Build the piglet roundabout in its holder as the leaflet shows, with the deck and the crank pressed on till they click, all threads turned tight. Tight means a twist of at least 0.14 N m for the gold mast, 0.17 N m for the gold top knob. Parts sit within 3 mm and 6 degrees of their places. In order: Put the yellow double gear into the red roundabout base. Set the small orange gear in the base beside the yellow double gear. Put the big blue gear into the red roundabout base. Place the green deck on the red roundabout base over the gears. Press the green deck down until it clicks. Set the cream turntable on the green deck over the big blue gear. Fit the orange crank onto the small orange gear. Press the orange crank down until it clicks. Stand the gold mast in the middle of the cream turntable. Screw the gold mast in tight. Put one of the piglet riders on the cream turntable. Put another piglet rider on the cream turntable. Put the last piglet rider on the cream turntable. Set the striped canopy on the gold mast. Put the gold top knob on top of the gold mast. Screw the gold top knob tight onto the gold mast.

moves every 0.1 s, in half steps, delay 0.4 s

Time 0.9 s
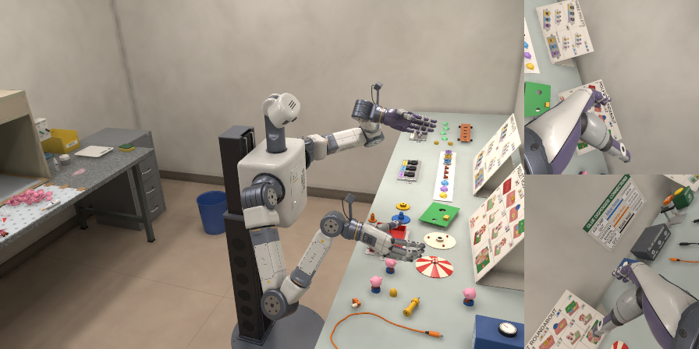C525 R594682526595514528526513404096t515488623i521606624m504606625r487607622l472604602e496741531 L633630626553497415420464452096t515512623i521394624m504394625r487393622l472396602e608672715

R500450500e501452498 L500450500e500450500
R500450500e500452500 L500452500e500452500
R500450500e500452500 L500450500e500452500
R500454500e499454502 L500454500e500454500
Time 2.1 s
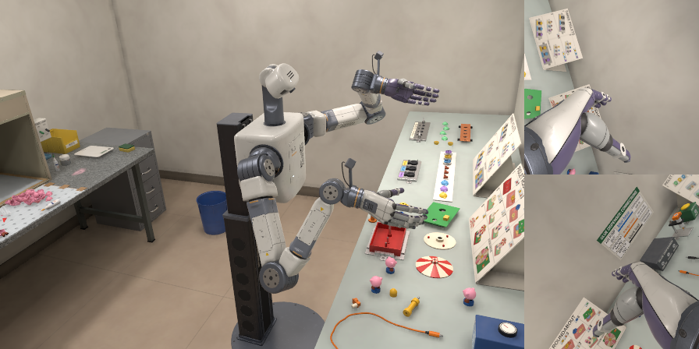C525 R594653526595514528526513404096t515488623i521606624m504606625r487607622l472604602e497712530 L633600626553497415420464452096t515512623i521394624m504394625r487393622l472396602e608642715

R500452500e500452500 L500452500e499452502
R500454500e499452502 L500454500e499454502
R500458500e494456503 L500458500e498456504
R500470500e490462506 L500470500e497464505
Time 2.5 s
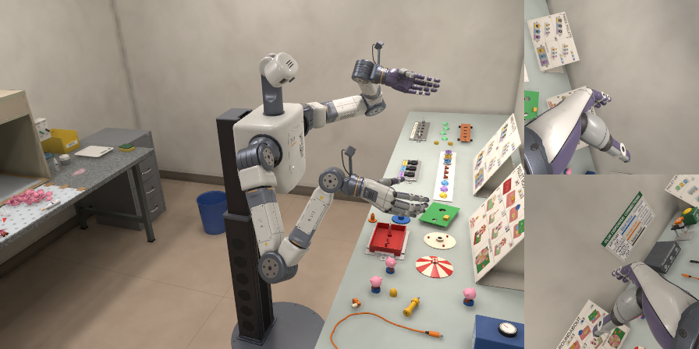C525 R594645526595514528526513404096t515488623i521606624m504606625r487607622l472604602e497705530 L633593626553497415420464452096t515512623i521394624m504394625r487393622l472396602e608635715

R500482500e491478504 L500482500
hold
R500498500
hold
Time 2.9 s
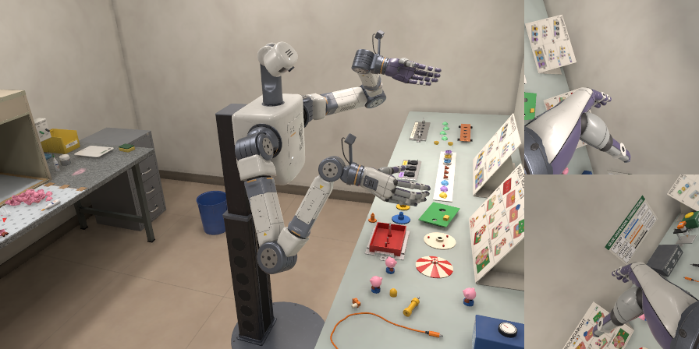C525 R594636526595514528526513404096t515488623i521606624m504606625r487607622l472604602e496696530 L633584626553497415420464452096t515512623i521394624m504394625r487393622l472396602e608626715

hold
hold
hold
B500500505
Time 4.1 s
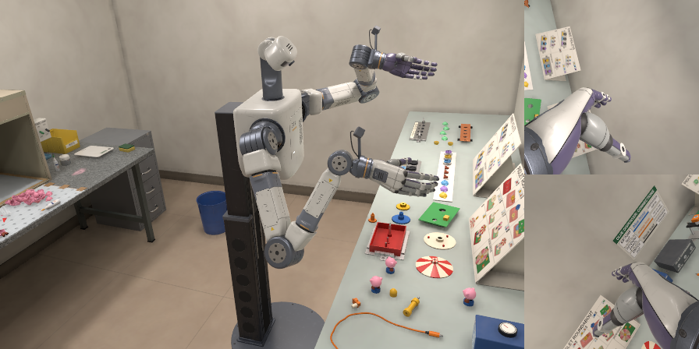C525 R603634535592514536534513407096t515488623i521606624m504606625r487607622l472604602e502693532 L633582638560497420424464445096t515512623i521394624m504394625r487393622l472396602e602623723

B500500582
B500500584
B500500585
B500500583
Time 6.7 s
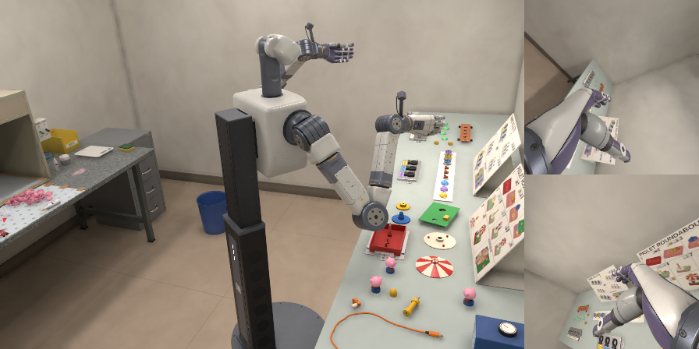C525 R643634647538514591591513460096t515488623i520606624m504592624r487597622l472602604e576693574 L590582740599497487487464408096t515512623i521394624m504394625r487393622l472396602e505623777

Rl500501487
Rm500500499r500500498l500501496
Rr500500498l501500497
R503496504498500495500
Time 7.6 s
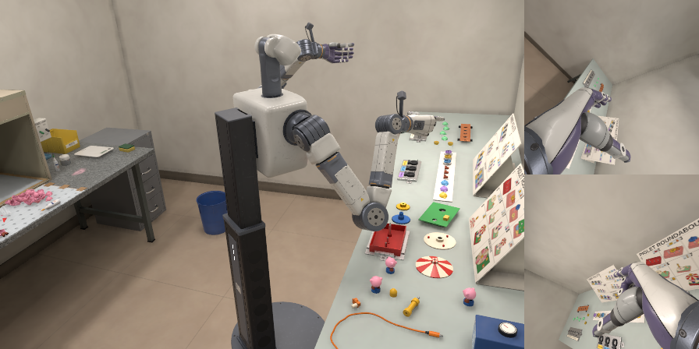C525 R643634647539514591591513460072t515488623i515606624m506544575r490540566l479539560e576693574 L590582740599497487487464408096t515512623i521394624m504394625r487393622l472396602e505623777

R507468538467498447500
R504466545461500437500
R497464553454500428500
R490468562449498421500
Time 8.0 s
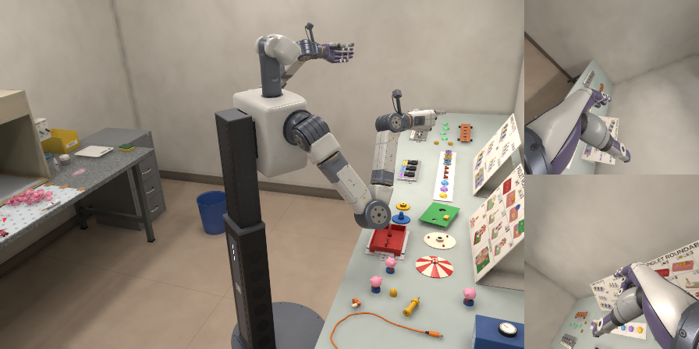C525 R645630651541518589591489460072t515488623i515606624m506544575r490540566l479539560e579691573 L590582740599497487487464408096t515512623i521394624m504394625r487393622l472396602e505623777

R480474569443498414500
R468484578437498404500
R455498585431498394500
R445516591428496388500
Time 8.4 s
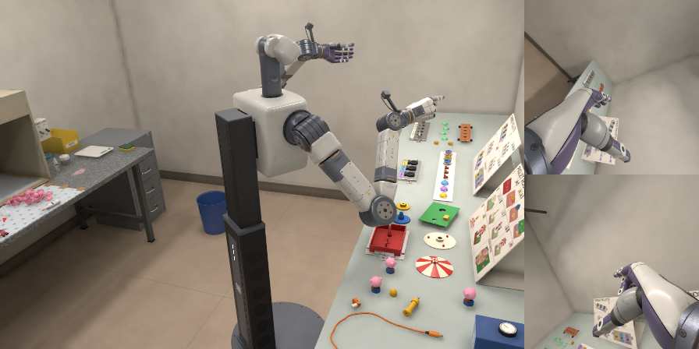C525 R646624658548522585580450468072t515488623i515606624m506544575r490540566l479539560e583688572 L590582740599497487487464408096t515512623i521394624m504394625r487393622l472396602e505623777

R435536594423494380500
R427556593422490373500
R420578589421486366500
R420598580422482360500
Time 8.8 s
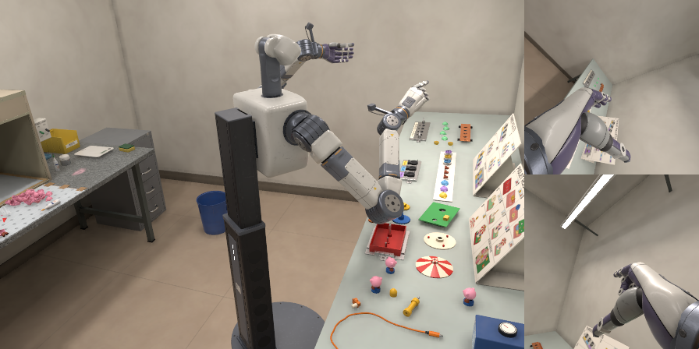C525 R641621672561522576536407498072t515488623i515606624m506544575r490540566l479539560e588683570 L590582740599497487487464408096t515512623i521394624m504394625r487393622l472396602e505623777

R424614568424476356500
R431626554426468353500e542442502
R438636540426458353500e544440512
R446640526427450355500e545436521
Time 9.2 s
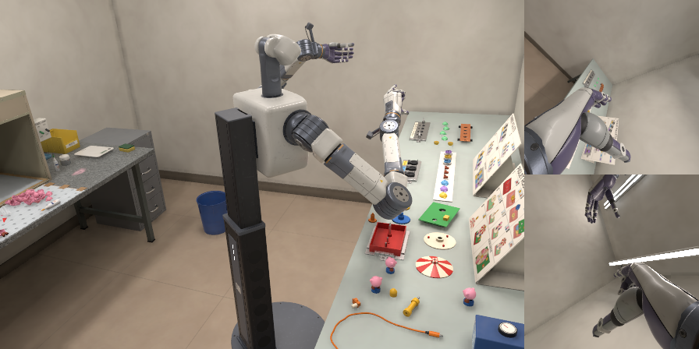C525 R628629689569505572458422546072t515488623i515606624m506544575r490540566l479539560e593676568 L590582740599497487487464408096t515512623i521394624m504394625r487393622l472396602e505623777

R453640512428440365500e548430534
R454638498427434381500e548428546
R449634485423430397500e549426562
R450622474424436413500e543428572
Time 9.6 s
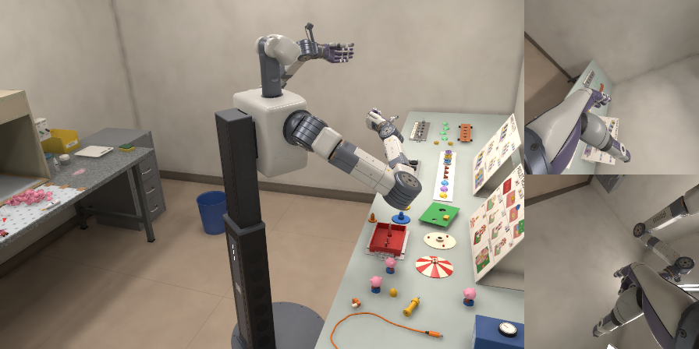C525 R614651701548484586415514550072t515488623i515606624m506544575r490540566l479539560e600666568 L590582740599497487487464408096t515512623i521394624m504394625r487393622l472396602e505623777

R453608464425444427500e538428579
R463592454428452435500e532428582
R480576444430460439500e525428581
R503558438437468440500e518426577
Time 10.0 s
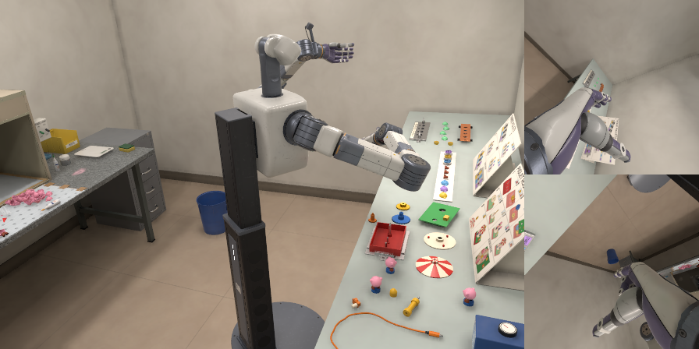C525 R602678702503508600450586495072t515488623i515606624m506544575r490540566l479539560e609653575 L590582740599497487487464408096t515512623i521394624m504394625r487393622l472396602e505623777

R523540435441474440500e512426572
R539524435446478440500e507430565
R549506437452482441500e502430562
R555494443457486444500e498432555
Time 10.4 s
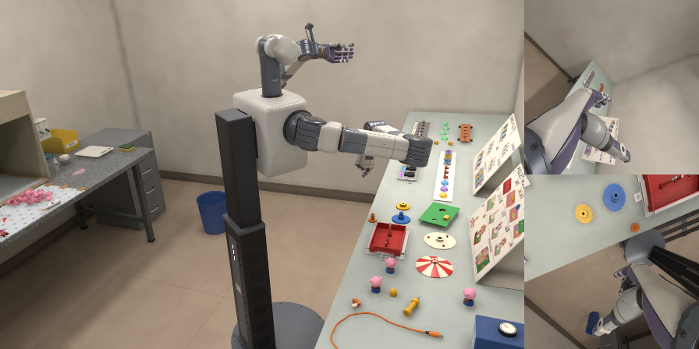C525 R595698693485555583501584445072t515488623i515606624m506544575r490540566l479539560e615640589 L590582740599497487487464408096t515512623i521394624m504394625r487393622l472396602e505623777

R557482451464490447500e495438549
R555474456469492452500e493448539
R549470462473494457500e492454537
R541470469477494463500e492462532
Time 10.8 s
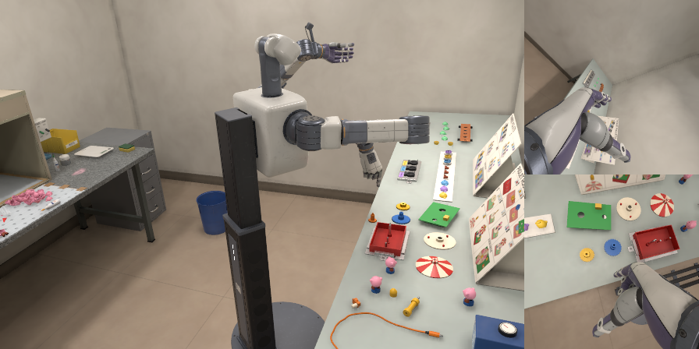C525 R603705679502583556539551424072t515488623i515606624m506544575r490540566l479539560e617627600 L590582740599497487487464408096t515512623i521394624m504394625r487393622l472396602e505623778

R534472477482496470500e492468528
R527478483487498477500
R519484490492498485500
R510492494
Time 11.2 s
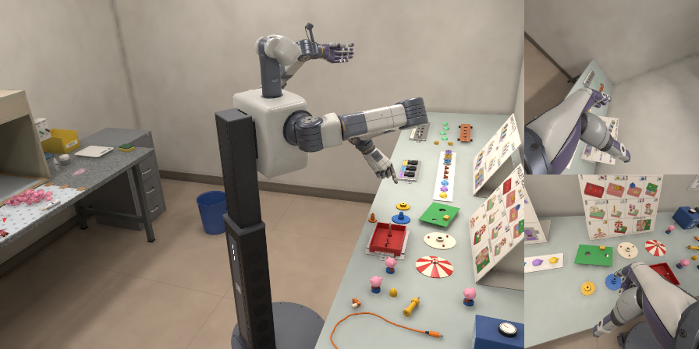C525 R614701670527588539556519419072t515488623i515606624m506544575r490540566l479539560e616616608 L590582740599497487487464408096t515512623i521394624m504394625r487393622l472396602e505624777

R504498497497500496500
hold
hold
hold
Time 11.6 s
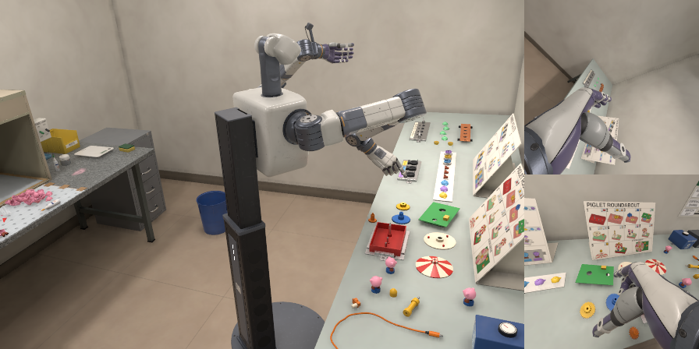C525 R621696666540586532559502420072t515488623i515606624m506544575r490540566l479539560e615611611 L590582740599497487487464408096t515512623i521394624m504394625r487393622l472396602e504623778

R504516505t500510502i500490502
R510532507t500512502i500489502
R518558514t500513501i500486501
R522574518t500510500i500489500
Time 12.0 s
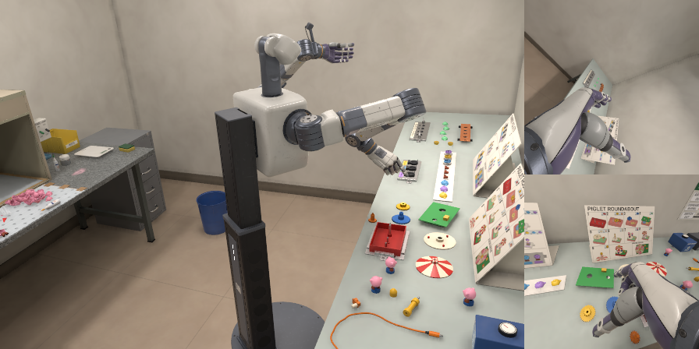C525 R621696666542586531559500420072t515488623i515606624m506544575r490540566l479539560e615611612 L590582740599497487487464408096t515512623i521394624m504394625r487393622l472396602e504623778

R527596521t500509499i500490499
R531602523t500509500i500490500
R527598521t500510500i500488500e494580515
R523584517502500501500t500511500i500495500e493576510
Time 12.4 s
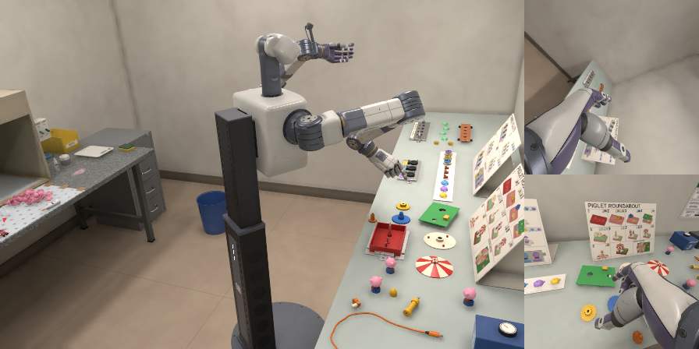C525 R623701667542586530559500419054t515500625i515593626m506544575r490540566l479539560e615614613 L590582740599497487487464408096t515512623i521394624m504394625r487393622l472396602e504623778

R511564508i500495500e494560503
R504540505t500507499i500489498m500500499l500500499e495532506
R499522502t500501500i500497500l499500500e496518503
Rt501511498i501489498m500500499r500500499l500500499
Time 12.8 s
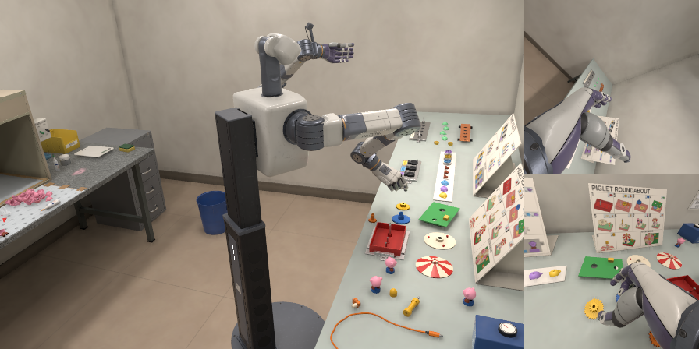C525 R629721671542586530559500419032t515513625i515577626m506544575r490540566l479539560e613632619 L590582740599497487487464408096t515512623i521394624m504394625r487393622l472396602e505623777

R500504500t500499500i500504501m500500501r500500501l500500501
Rm500500501r500500501l501500500
Ri499506501
hold
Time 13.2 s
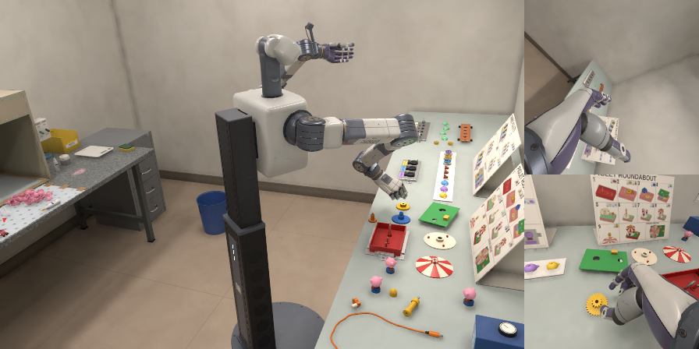C525 R630728672541586531559500419021t515521624i516570625m506543574r490540566l479539559e613636620 L590582740599497487487464408096t515512623i521394624m504394625r487393622l472396602e505623777

R500500500
hold
hold
R506514505
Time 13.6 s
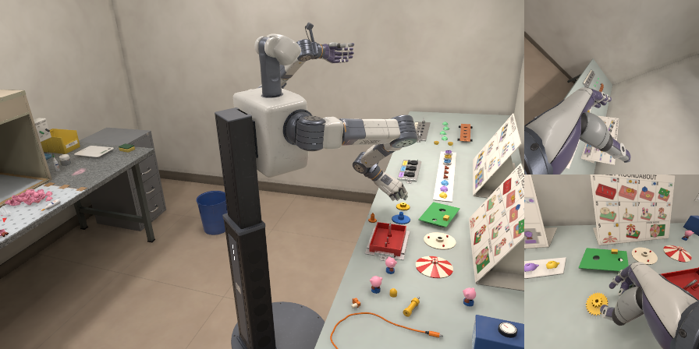C525 R630729672541586531559501419023t515520624i515573626m506543574r490540566l479539559e613637620 L590582740599497487487464408096t515512623i521394624m504394625r487393622l472396602e505623778

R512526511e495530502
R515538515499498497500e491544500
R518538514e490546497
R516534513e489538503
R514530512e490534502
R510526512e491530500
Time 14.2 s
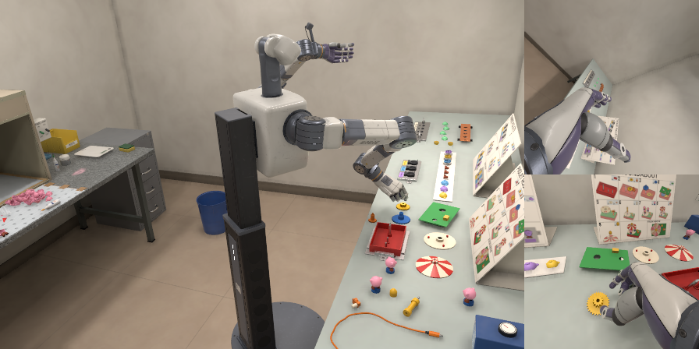C525 R631731673541586531559500419024t515520624i515573626m506543574r490540566l479539559e612639620 L590582740599497487487464408096t515512623i521394624m504394625r487393622l472396602e505623777

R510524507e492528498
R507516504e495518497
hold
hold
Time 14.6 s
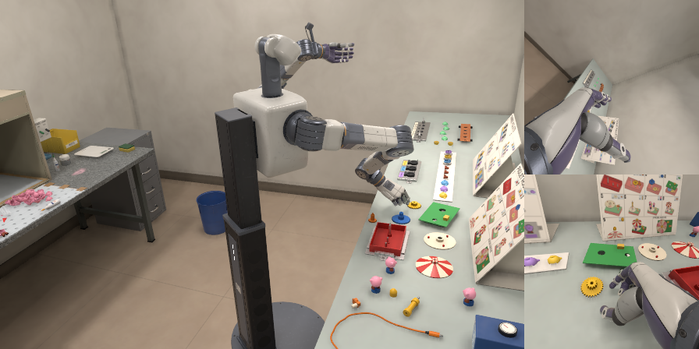C525 R634738676542585531560499420024t515520624i515573626m506543574r490540566l479539559e610647620 L590582740599497487487464408096t515512623i521394624m504394625r487393622l472396602e505623777

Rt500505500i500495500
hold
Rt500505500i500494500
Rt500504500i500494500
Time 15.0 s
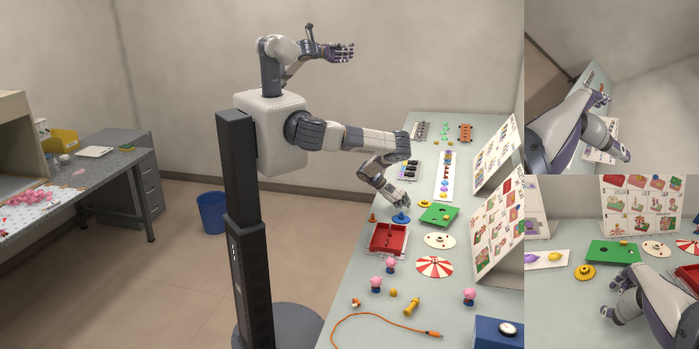C525 R635741677542585531560500420024t515520624i515573626m506543574r490540566l479539559e609650620 L590582740599497487487464408096t515512623i521394624m504394625r487393622l472396602e505623777

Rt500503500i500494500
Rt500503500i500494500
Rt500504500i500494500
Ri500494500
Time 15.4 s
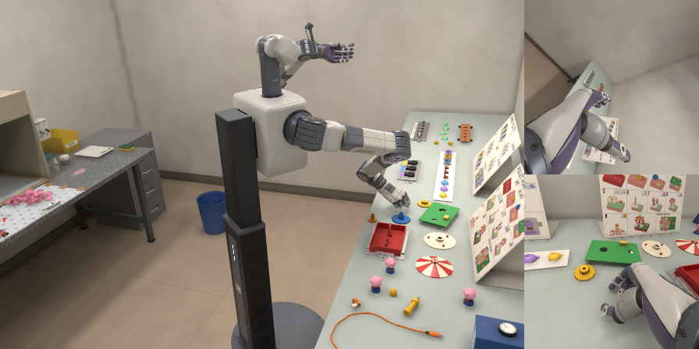C525 R635741677542585531560500420017t515524624i515569626m506543574r490540566l479539559e609650620 L590582740599497487487464408096t515512623i521394624m504394625r487393622l472396602e505623777

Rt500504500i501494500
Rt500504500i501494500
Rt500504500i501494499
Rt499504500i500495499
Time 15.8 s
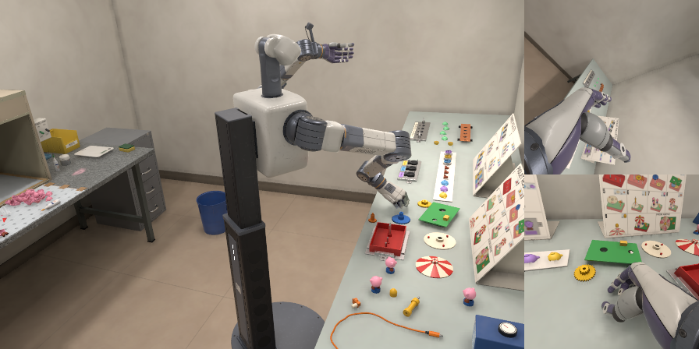C525 R635741677542585531560500420009t515528624i516561626m506543574r490540566l479539559e609650620 L590582740599497487487464408096t515512623i521394624m504394625r487393622l472396602e505623777

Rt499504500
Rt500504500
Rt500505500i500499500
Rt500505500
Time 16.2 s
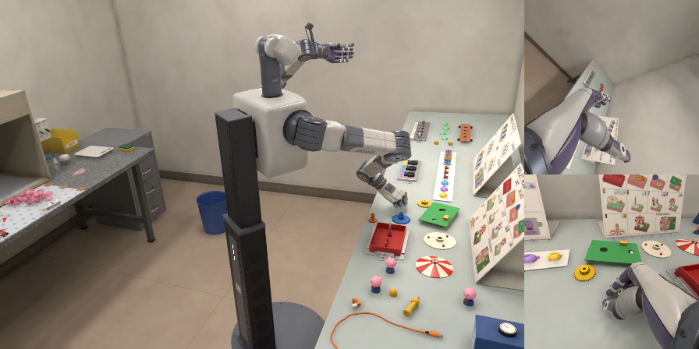C525 R635741677542585531560500420000t516533624i517554626m506543574r490540566l479539559e609650620 L590582740599497487487464408096t515512623i521394624m504394625r487393622l472396602e505623777

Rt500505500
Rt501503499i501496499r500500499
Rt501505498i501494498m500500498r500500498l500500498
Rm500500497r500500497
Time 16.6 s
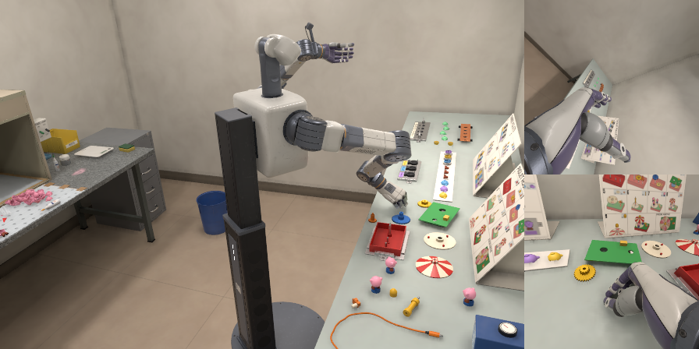C525 R635741677542585531560500420000t515538624i517551625m506543574r490540566l479539559e609650620 L590582740599497487487464408096t515512623i521394624m504394625r487393622l472396602e505623777

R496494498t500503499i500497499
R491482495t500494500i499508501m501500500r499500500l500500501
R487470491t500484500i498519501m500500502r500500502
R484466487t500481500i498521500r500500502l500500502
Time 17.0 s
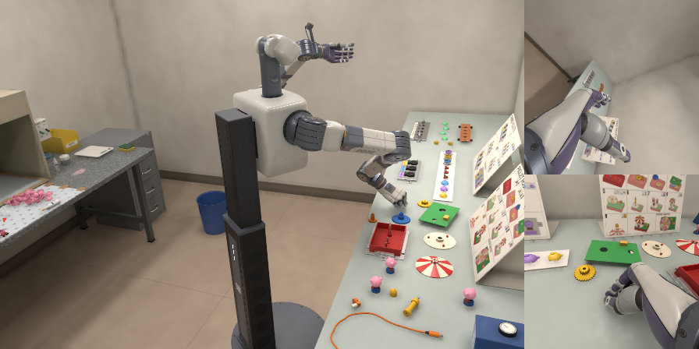C525 R635741677542585531560500420000t515540624i517551625m506543573r490540565l479539558e609650620 L590582740599497487487464408096t515512623i521394624m504394625r487393622l472396602e505623777

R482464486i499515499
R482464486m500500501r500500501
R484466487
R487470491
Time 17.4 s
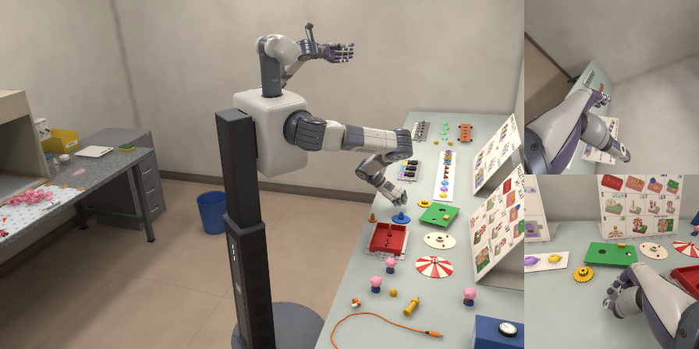C525 R633737676542585531560500420008t515530625i515563626m506543573r490540565l479539559e610649619 L590582740599497487487464408096t515512623i521394624m504394625r487393622l472396602e505623777

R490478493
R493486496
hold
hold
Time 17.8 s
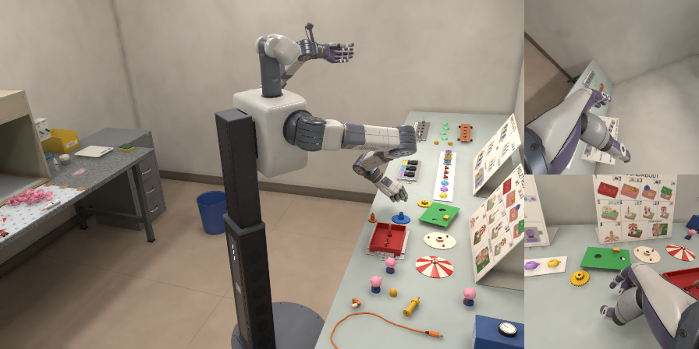C525 R630731673542585531560500420024t515520624i515573625m506543574r490540566l479539560e612644616 L590582740599497487487464408096t515512623i521394624m504394625r487393622l472396602e505623777

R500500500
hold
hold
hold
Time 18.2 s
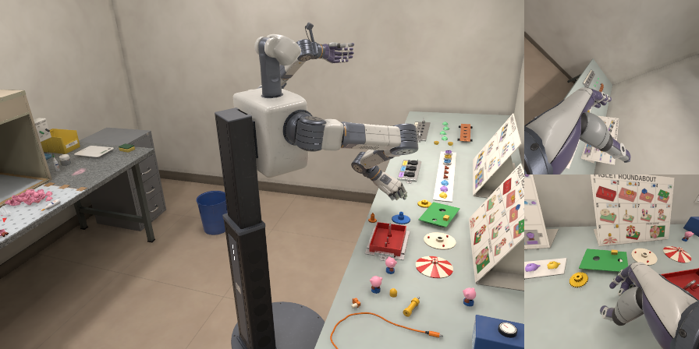C525 R629728672542585531560500420024t515520624i515573625m506543574r490540566l479539560e613642615 L590582740599497487487464408096t515512623i521394624m504394625r487393622l472396602e505623777

R518496500499486502500
R538494500497470505500
R567488501495450506500
R583488501492436507500
R594484502490426506500
R597484504490422506500e511456431
R594488506490424506500e505482426
R588494505489430503500e500508435
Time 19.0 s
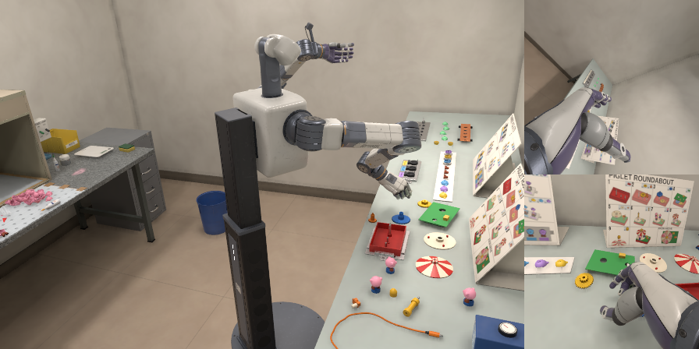C525 R635727673535587536572500431024t515520624i515573625m506543574r490540566l479539560e615638610 L590582740599497487487464408096t515512623i521394624m504394625r487393622l472396602e505623777

R562508503493452501500e496528455
R531520501497476501500e496532478
R509524500500492500500e497526494
R504514502
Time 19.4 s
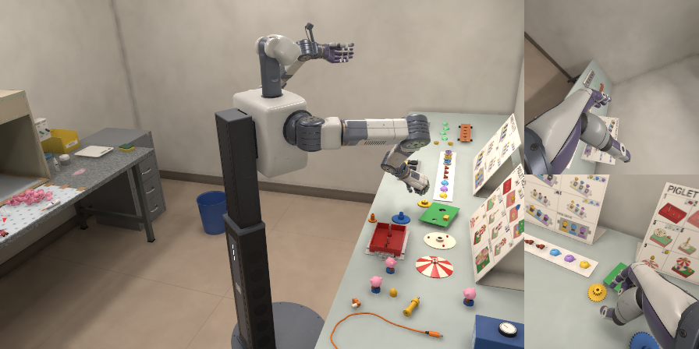C525 R651725674512590541596500472024t515520624i515573625m506543574r490540566l479539560e617630598 L590582740599497487487464408096t515512623i521394624m504394625r487393622l472396602e505624777

R502506501
R500504500500500500500
hold
hold
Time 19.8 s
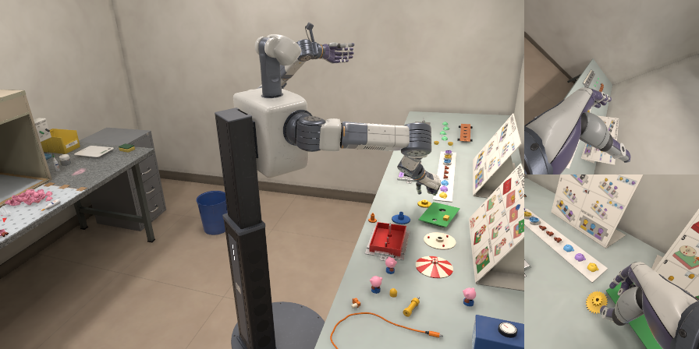C525 R659728674502592540600501494024t515520624i515573625m506543574r490540566l479539560e616635592 L590582740599497487487464408096t515512623i521394624m504394625r487393622l472396602e505623777

hold
R503520508
R503538515
R503550520
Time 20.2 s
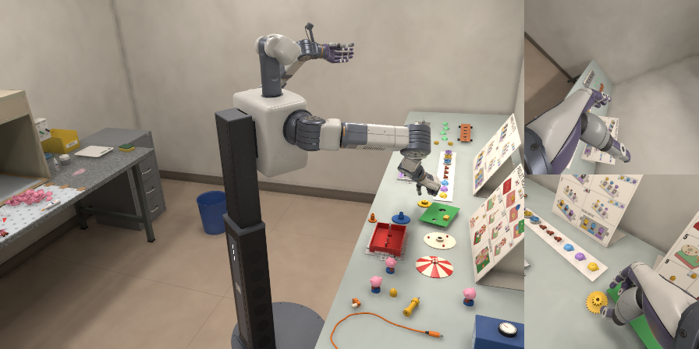C525 R659729674502592540600500494024t515520624i515573625m506543574r490540566l479539560e616635592 L590582740599497487487464408096t515512623i521394624m504394625r487393622l472396602e505623778

R503546520
R502540517
R501534516
R502520510
R500510504
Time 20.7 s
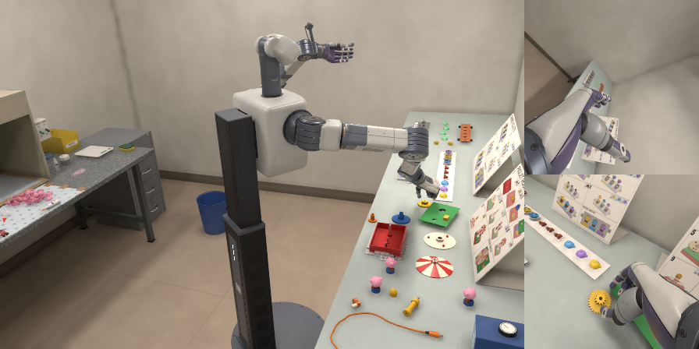C525 R660734676502592540600500494024t515520624i515573625m506543574r490540566l479539560e615640596 L590582740599497487487464408096t515512623i521394624m504394625r487393622l472396602e505623777

hold
Rt500506500i500495500
hold
Rt500505500i500495500
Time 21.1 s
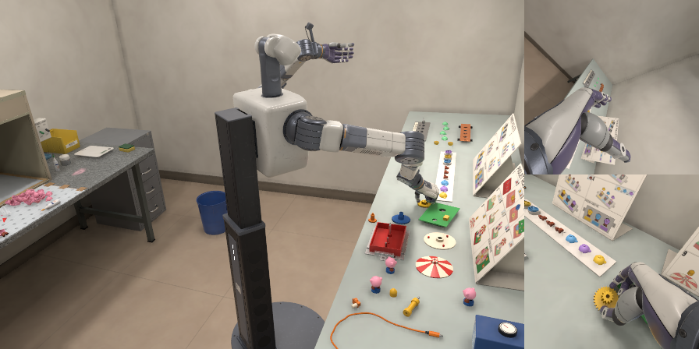C525 R660741679502592540600500494024t515520624i515573625m506543574r490540566l479539560e614645600 L590582740599497487487464408096t515512623i521394624m504394625r487393622l472396602e505623777

R500500500t500505500i500495500
Rt500504500i500495500
Rt500504500i500495500
Rt500504500i500495500
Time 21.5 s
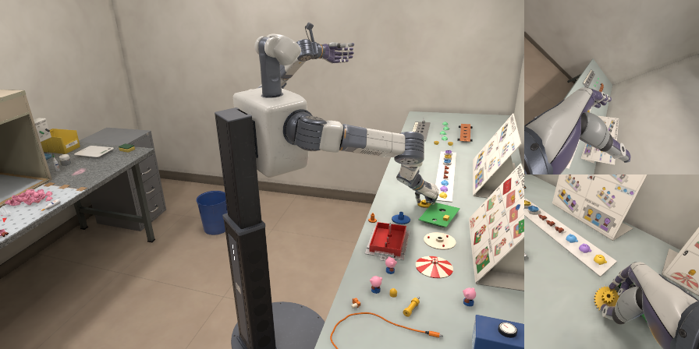C525 R660741679502592540600500494018t515524624i515570625m506543574r490540566l479539560e614645600 L590582740599497487487464408096t515512623i521394624m504394625r487393622l472396602e505623777

Rt500504500i500499500
Rt500503499i500496499m500500499
Rt500507498i501492498m500500497r500500498l500501498
Rt501510496i502488496r500500497l501500497
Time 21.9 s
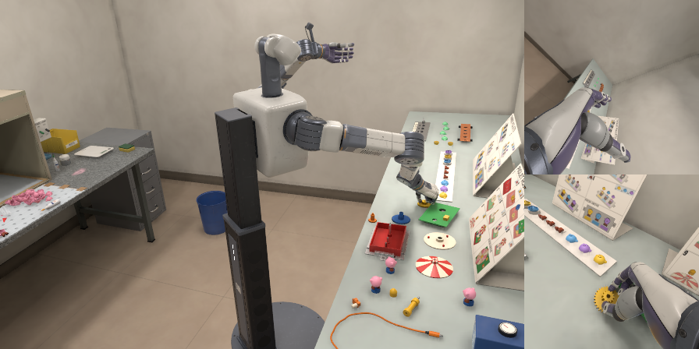C525 R660741679502592540600500494011t515529624i515565626m506543574r490540566l479539560e614645600 L590582740599497487487464408096t515512623i521394624m504394625r487393622l472396602e505623778

Rt501511497m500500497r500500497l501500497
Rt501512497i502488497m500500497r500500497l501500497
Rt501511498i501491498m500500497r500500497
Rt501507499i501494499m500500497r500500497l500500498
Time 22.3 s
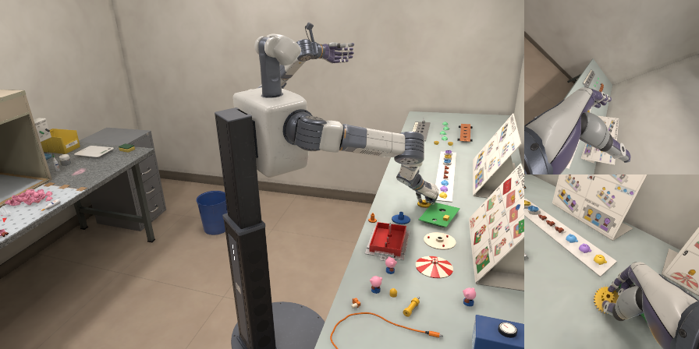C525 R660741679502592540600500494009t515530624i515563626m506544572r490540565l479539559e614645600 L590582740599497487487464408096t515512623i521394624m504394625r487393622l472396602e505623778

Rt501505499i501495499m500500497r500501497l500501498
R498488499
R497468496
R490446488500508500500i500494498r499501500
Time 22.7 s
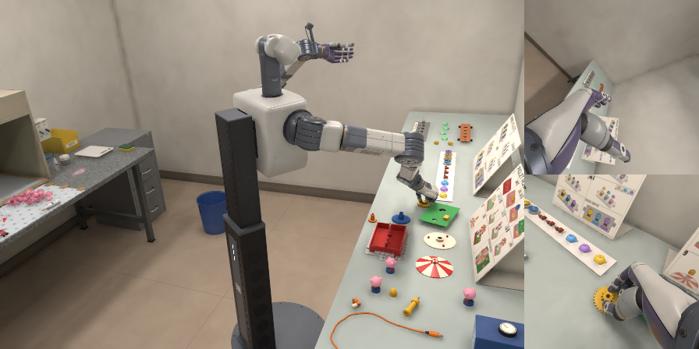C525 R660741679502592540600500494008t515530624i515563626m506544569r490540561l479539555e614645600 L590582740599497487487464408096t515512623i521394624m504394625r487393622l472396602e505623778

R477432475500518500500
R460422456500530500500e509448453
R447410438500540500500t501507498i501493498e506446445
R435408425500548500500t501508498i501492498m500501499r500501499e503448443
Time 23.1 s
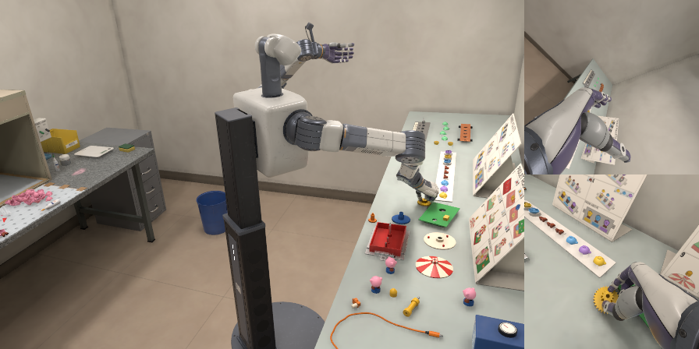C525 R660737679502592540600500493009t515530625i516563626m506544567r491541559l479540553e614644599 L590582740599497487487464408096t515512623i521394624m504394625r487393622l472396602e505623778

R425414415499552502500t501510498i502491498m500501498r500501498l500501499e498460443
R418434407499554502500t501510497i502490497m500501498l500501498e496474448
R412460400499554502500t501511497i502489497m500500498r500501498e494488452
R408482395499554502500t501512496i501488496m500500498e492506460
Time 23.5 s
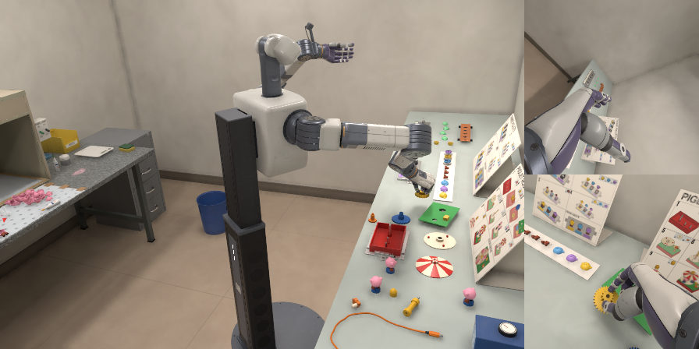C525 R653722670511592539596500473009t515530624i515563625m506544566r490541559l479540553e616635591 L590582740599497487487464408096t515512623i521394624m504394625r487393622l472396602e504623778

R405494392499552502500t501512497e490516463
R405500392500552500500r500501499e490520463
R405504392500552500500e488528462
R405504392500554500500e486532461
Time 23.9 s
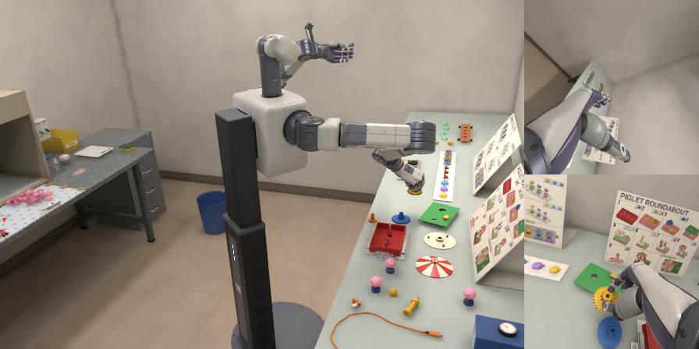C525 R638711652523592533582500443008t515530624i516563626m507545564r490542557l478541552e615629580 L590582740599497487487464408096t515512623i521394624m504394625r487393622l472396602e505623777

R405508392499554502500
R412526400499554502500
R420554411497556501500
R440574433497550501500e493548510
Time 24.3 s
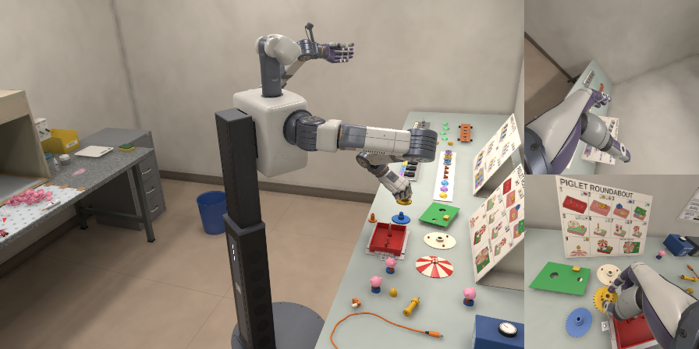C525 R620710632532591524559501419008t515530624i515562625m507545563r490543556l478541551e613632573 L590582740599497487487464408096t515512623i521394624m504394625r487393622l472396602e505623777

R460580456497542501500t500510497i501491497e500538522
R478570477500528500500t501511497i502490497
R489554490t501512497i502489497
R496536495500506500500
